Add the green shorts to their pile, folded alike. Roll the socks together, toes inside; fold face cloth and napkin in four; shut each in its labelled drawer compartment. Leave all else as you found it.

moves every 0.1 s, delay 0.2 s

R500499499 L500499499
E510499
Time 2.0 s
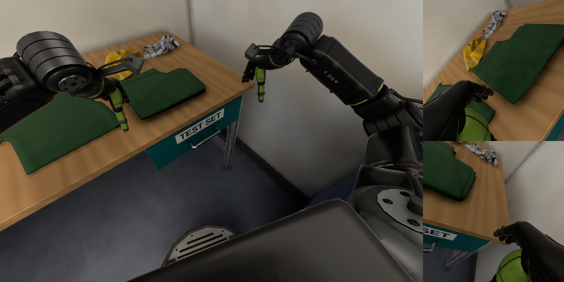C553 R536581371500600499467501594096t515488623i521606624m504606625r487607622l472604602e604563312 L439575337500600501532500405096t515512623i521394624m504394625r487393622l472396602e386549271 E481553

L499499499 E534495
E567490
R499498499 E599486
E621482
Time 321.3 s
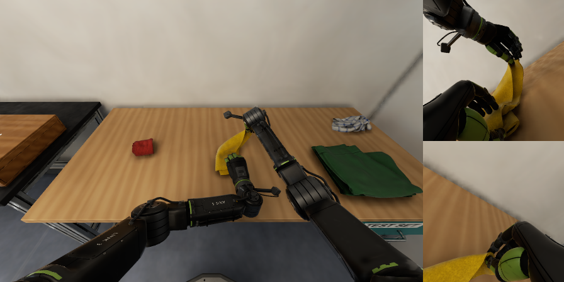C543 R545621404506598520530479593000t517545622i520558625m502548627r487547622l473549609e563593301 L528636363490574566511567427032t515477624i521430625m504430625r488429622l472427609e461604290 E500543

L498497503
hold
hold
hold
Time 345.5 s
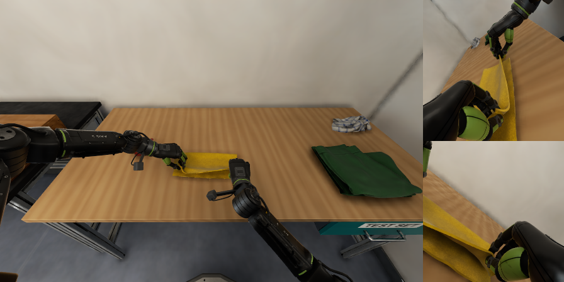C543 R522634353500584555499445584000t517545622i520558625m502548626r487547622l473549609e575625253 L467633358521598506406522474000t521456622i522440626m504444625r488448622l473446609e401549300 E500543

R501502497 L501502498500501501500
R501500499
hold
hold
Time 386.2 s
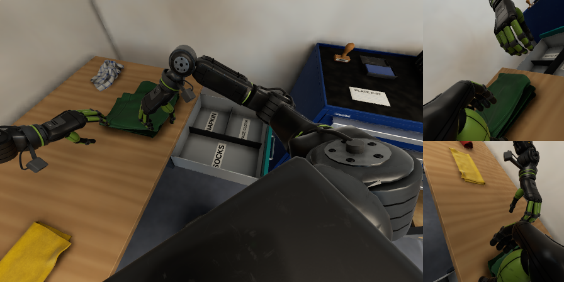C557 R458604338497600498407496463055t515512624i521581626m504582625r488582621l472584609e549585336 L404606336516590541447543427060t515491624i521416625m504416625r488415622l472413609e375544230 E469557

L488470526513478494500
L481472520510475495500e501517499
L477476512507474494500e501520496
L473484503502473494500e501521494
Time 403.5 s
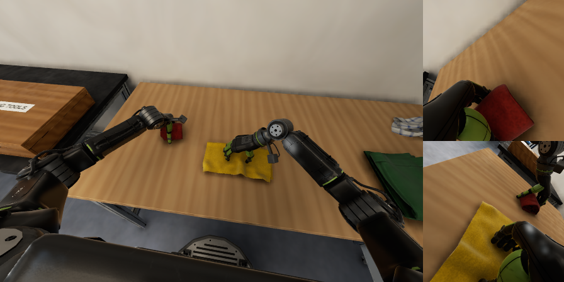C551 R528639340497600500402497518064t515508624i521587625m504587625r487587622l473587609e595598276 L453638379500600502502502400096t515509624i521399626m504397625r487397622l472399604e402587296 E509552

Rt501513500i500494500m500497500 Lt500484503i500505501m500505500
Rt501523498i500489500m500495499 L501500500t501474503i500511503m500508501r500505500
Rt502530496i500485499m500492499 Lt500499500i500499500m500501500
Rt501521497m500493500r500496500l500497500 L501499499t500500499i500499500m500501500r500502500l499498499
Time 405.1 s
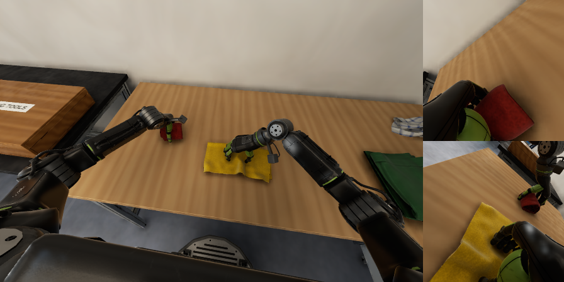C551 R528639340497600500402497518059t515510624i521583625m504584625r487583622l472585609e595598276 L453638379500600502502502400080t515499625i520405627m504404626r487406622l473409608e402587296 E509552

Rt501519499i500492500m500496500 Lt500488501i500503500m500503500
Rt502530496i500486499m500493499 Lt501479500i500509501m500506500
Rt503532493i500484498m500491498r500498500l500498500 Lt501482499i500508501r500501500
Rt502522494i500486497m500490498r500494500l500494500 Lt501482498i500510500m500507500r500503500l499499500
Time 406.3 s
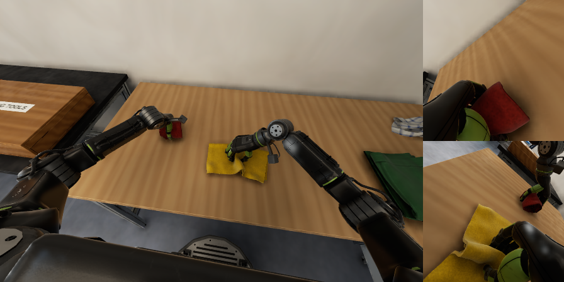C551 R528639340497600500402497518026t516530623i521569625m504572625r488572622l472574609e595598276 L453638379500600502502502400056t515485625i521414625m504414625r487413622l472412609e402587296 E509552

Rt499489500i500505500m500503500
Rt500494500i500502500m500501500r500499500l501499500 Lt501500500i500502500m500501500l501500500
Rt501505500i500498500m500499500r500495500l501495500 Lt500495500i500503500r500507500l500505502
Rt501517498i500492499m500496499 Lt501486501i500507501m500504500
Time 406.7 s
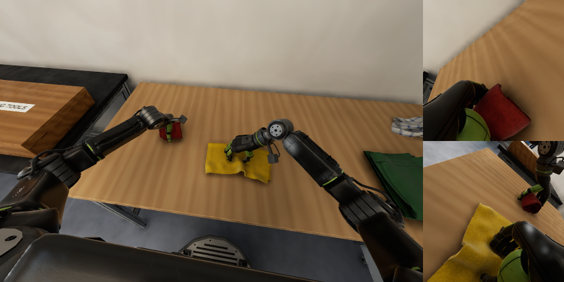C551 R528639340497600500402497518046t515516624i521578625m504577625r487577622l472578609e595598276 L453638379500600502502502400076t515499625i521408625m504408626r487407622l472406608e402587296 E509552

Rt502528494i500487498m500493499l500497500 Lt501478499i500511500m500506499l500505501
Rt503531491i500485497m500492498 Lt501484499m500506499r500504500l500504500
Ri500488498m500492499r500497500l500498500 Li500508499m500507499r500506500l500506500
Rt501506499i500494499r500495500l500495500 Lt500496499i500507499m500508500r500511500l499508500
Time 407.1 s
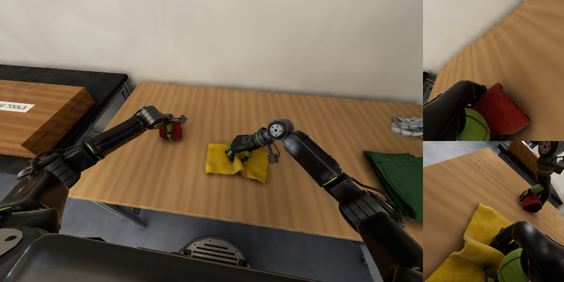C551 R528639340497600500402497518021t516535621i521569624m504573624r488572622l473574609e595598276 L453638379500600502502502400052t516482625i521417626m504413625r487414622l473413609e402587296 E509552

Rt500498502i500497500m500497500l500495500 Lt499500500i500504500r500507500l500505500
Rt499496503m500498501r500496500l500495500 Lt499506500i500498500m500500501r500499500l500499500
Rt499494503i500499501r500497500l500496500 Lt499513501i500491501m500494501r500491500l501495500
Rt499493503i500500501r500497500 Lt500513500i500491500m500493500r500491500l500493500
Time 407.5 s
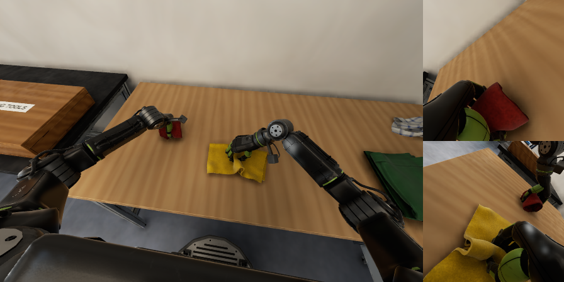C551 R528639340497600500402497518010t517542619i521566624m504569624r488568622l473570609e595598276 L453638379500600502502502400041t516478624i521424625m504421625r487423622l472420609e402587296 E509552

Rt499493502r500497500l500498500 Lt500509500m500495500
Rl500498500 Ll500497500
Rt500495501i500501500
Lt500499500i500502500m500502500r500501500
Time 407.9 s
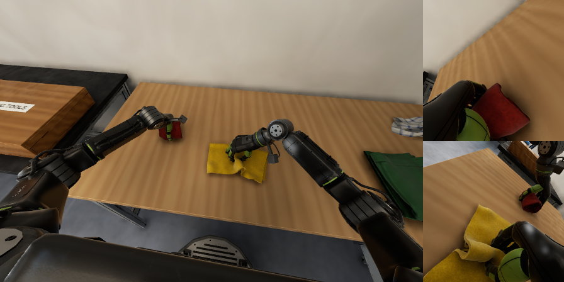C551 R528639340497600500402497518016t515536622i521565625m504568625r488564622l472566609e595598276 L453638379500600502502502400063t515492624i521414625m504414625r487414622l472412609e402587296 E509552

Rt500496501i500502500l500501500
Rt500493502i500501501m500500501r500504500l500505500 Lt500498500m500501500l500501500
Rt500493502i500501501m500499501 Lt500492500i500504500m500502500r500506500l500507500
Rt500493502i500501501 Lt501482499i500509500m500504500
Rt500494501m500498500 Lt502473496i500514499m500508499r500506500l500505499
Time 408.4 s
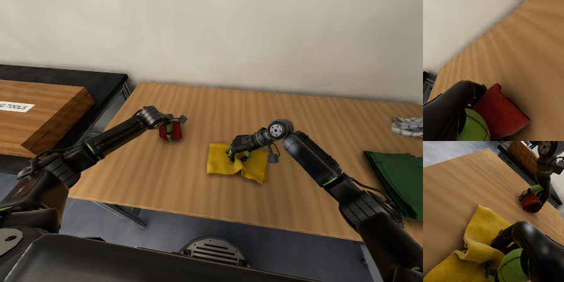C551 R528639340497600500402497518021t515531623i521566625m504568625r488565622l472567609e595598276 L453638379500600502502502400061t515491624i521416625m504415625r487415622l473413610e402587296 E509552

Rt500496501i500500501m500497500r500498500l500499500 Lt501481497m500508499r500505500l500504500
Rt500502500i500498500m500498500r500494500l500494500 Lt500492498i500508499m500507499r500508500l500507500
Rt501509498i500496499m500497499 Lt499501501m500506500r500509500l500509500
Rt501514497i500493498m500496499r500495500l500495500 Lt499503501i500503500r500508499l500507500
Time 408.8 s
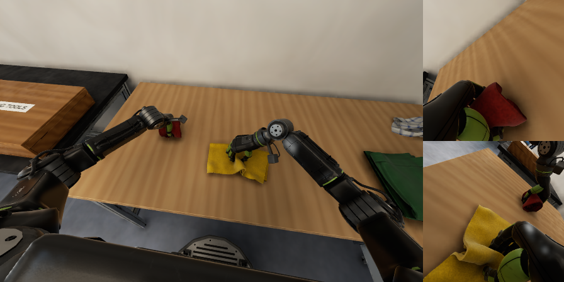C551 R527639340497600500402497518023t515528624i521565626m504567626r488566622l472569609e595598276 L453638379500600502502502400028t516468622i521428625m504424625r487423622l473421609e402587296 E509552

Rt501510498i500495499m500497499 Lt500504501i500501500m500502500l500505500
Rt501512496i500493498m500496499l500498500 Lt500504501i500500501m500500501r500501500l500501500
Rt502514495i500491497m500495498r500498500l500498500 Lt500507501i500496500m500497500r500495500l500496500
Rt501511497i500493498m500495499 Lt500510501i500494500m500494500r500491500l500491500
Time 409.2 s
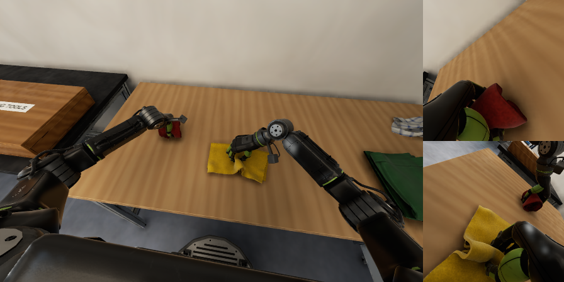C551 R528639340497600500402497518012t515536623i521562625m504565625r487560622l472563609e595598276 L453638379500600502502502400029t515473623i521429625m504428625r487431621l472429609e402587296 E509552

Rt501507498i500495499m500497499 Lt500510501i500494500r500491500l500491500
Rt501505499l500499500
Rt500503499i500496499r500498499
Rt500501500i500498500m500498500l500499500
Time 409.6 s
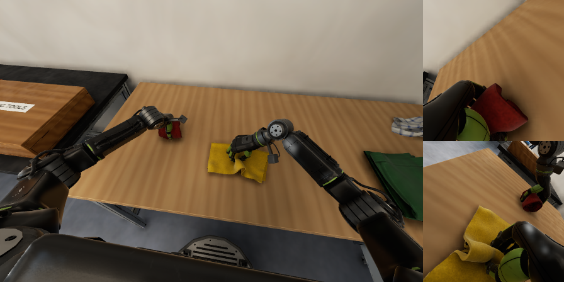C551 R528639340497600500402497518009t515538623i521561625m504563625r487559622l472561609e595598276 L453638379500600502502502400044t515482624i521423625m504423625r487423621l472422609e402587296 E509552

Rt500499500 Lt500498499i500501500m500501500r500501500l500501500
Rt501504499i500496499m500497500 Lt500494499r500506500l500505500
Rt501510497i499493498m500496499l501499500 Lt500490499i500504500
Lt500486498i500506499m500502499
Rt501509497r500498500 Lt501488498i500506499m500503499l500502500
Rt502517494i500489497m501494498l500499500 Lt501486497i500508499m500505500r500502500l500503500
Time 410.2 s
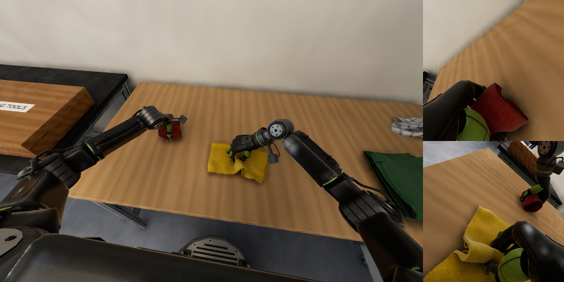C551 R528639340497600500402497518010t515537623i521560625m504563625r487558622l472560609e595598276 L453638379500600502502502400042t515480624i521423625m504423625r487426622l472424609e402587296 E509552

Rt503525489i500485494m501492497 Lt500493499i500505500r500503500l500503500
Rt503526489m501492497 Lt500492498i500507499m500505500r500504500l500504500
Rt503526488i499485494m500492497r500498500l500499500 Lt500496500i500505500r500504500l500504500
Lt500499500i500503500r500504500l500504500
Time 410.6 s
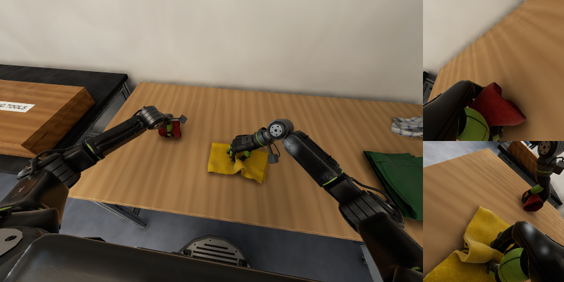C551 R528639340497600500402497518007t515538623i521559625m504561625r487558622l473558609e595598276 L453638379500600502502502400023t516467622i521430625m504427625r487428622l472427609e402587296 E509552

Ri499484494m500492497r500497499l500499500 Lt500502501i500501500m500501500r500503500
Rl500499500 Lt500502501r500503500l500503500
Rt503526488m500491497 L501499499t500502501i500501500
Lt500502501i500500501m500500501
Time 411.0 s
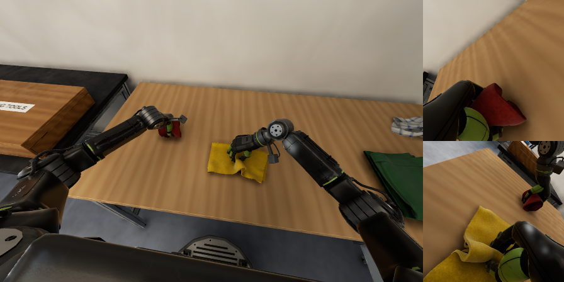C551 R528639340497600500402497518006t516539623i522559625m504561625r487557622l472557609e595598276 L453638379500600502502502400023t515469623i521431625m504430624r487433622l472431609e402587296 E509552

Ri498483494r501497500 Lr500501500
Rl500499500 Li500501500r500501500
Lm500501500r500502500l500501500
Rt503527487m501491496r500497499l500499500
Ri499483493r500497499 Lm500501500
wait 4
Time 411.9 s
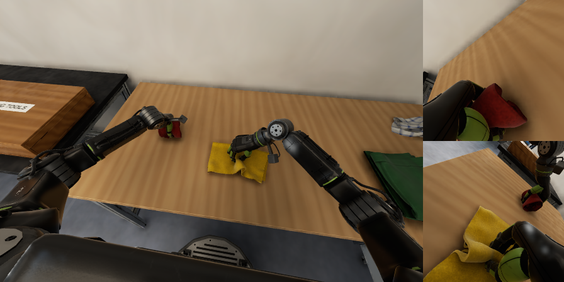C551 R528639340497600500402497518006t516539623i522559626m504560625r487556623l472556609e595598276 L453638379500600502502502400026t515472624i521431625m504431625r487436622l472434609e402587296 E509552

hold
R500497498 L500496499
R500492498 L500493499
R501485499 L500490499
R501478499 L501488499
R500475499 L501487499
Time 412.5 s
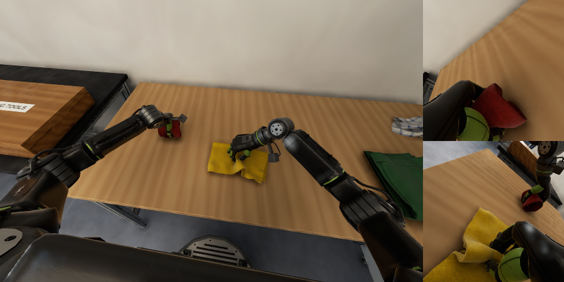C551 R528637339497600500402498518005t516539623i522559626m504560625r487556623l472556609e595598276 L453637379500600502502502400026t515472624i521431625m504431625r487436622l472434609e401587296 E509552

R500476499 L501488499
R500476499 L500488498
R500476499 L500488498
R500477499 L500488497
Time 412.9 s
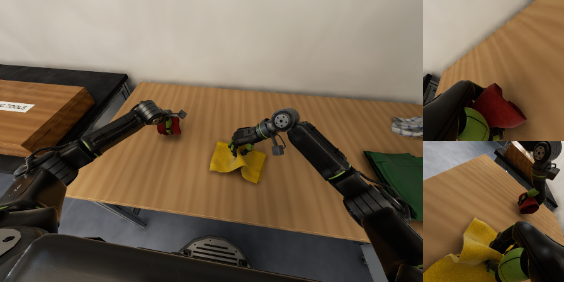C551 R528627339498600500402498518005t516539623i522559626m504560625r487555623l472556609e596594278 L453632379500600502502502400026t515472624i521431625m504431625r487436622l472434609e401586297 E509552

R501477499 L500488496
R500477499 L500488496
R500476499 L500488496
R500476499 L500489496
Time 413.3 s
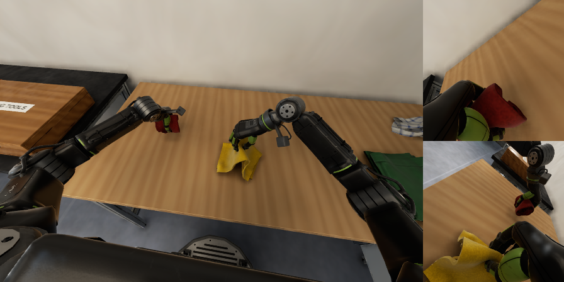C551 R528617339498600500402498518005t516539623i522559626m504560625r487555622l472556609e597591281 L453627378500600502502502400026t515472624i521431625m504431625r487436622l472434609e400584297 E509552

R501476499 L500489496
R500477499 L500488495
R500477499 L500488495
R500477498 L500489495
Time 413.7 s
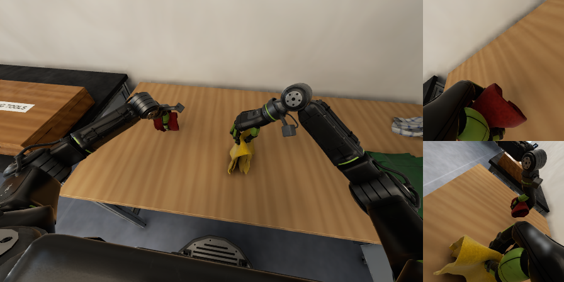C551 R528607339498600500402498518005t516539623i522559626m504560625r487555622l472555609e597587284 L453623377500600502502502400026t515472624i521431625m504431625r487436622l472434609e398582297 E509552

R501477498 L500489496
R501479499 L500489496
R501482499 L501490496
R500486499 L500493497
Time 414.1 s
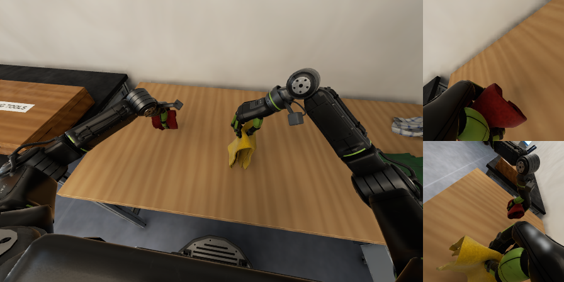C551 R528597339498600500402498518005t516539623i522559626m504560625r487555622l472555609e597583287 L453618375500600502502502400026t515472624i521431625m504431625r487436622l472434609e397581296 E509552

R500490499 L500495498
L500497498
R501498499
hold
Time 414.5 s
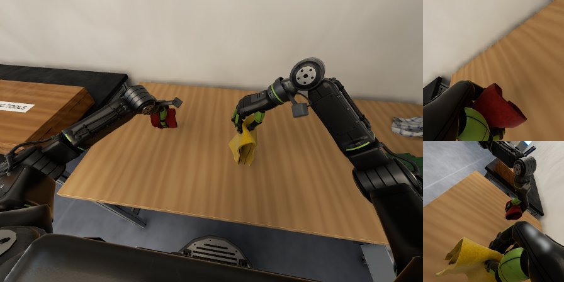C551 R527592339498600500402498518005t516539623i522559626m504560625r487555622l472556609e597580289 L453616374500600502502502400026t515472624i521431625m504431625r487436622l472434609e397580297 E509552

hold
hold
hold
hold
